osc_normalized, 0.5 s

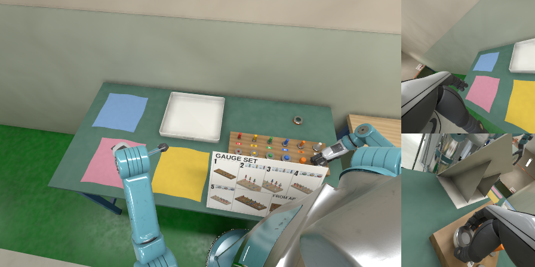R 57 -528 899, 1 0 -100, 61 79 1, 48, tips 15 14 124, 21 77 125, 4 78 125. L 559 83 1191, 0 0 -100, -100 0 0, 96, tips 15 12 123, 21 -106 124, 4 -106 125. Base. Camera 201 138 1834, 35 -38 -86, -75 -66 -2

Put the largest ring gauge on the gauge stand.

[0.001, -0.002, -0.071, 0.000, 0.000, 0.000, 0.31, 0.000, 0.000, 0.000, 0.000, 0.000, 0.000, 0.000, 0.000, 0.000, 0.000, 0.000, 0.000, 0.000, 0.000, 0.000, -1.00, 0.000, 0.000, 0.000, 0.000, 0.000, 0.000, 0.000, 0.000, 0.000, 0.000, 0.000, 0.000]
